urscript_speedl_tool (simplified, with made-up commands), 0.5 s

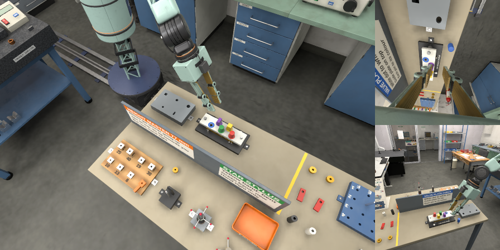R 60 792 557, 40 87 -28, 57 1 82, 38. Base. Camera 930, -6 87 49, 100 6 0

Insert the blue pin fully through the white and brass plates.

speedl(in_tool([0.109, 0.068, 0.006, 0.00, 0.00, 0.00]), a=5)
rq_move(200)
set_base([0.000, 0.000, 0.000])
